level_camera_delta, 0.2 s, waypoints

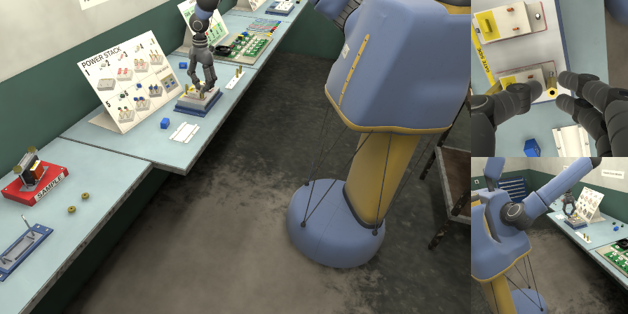R -128 650 1271, -1 100 0, 81 1 -58, 16, tips 0 -20 176, 15 19 178, -15 19 178. Base. Camera 1579, 2 63 77, 100 -3 0

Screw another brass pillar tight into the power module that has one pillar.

R502499499500448500501t500500500i500500500m500500500 B500500500
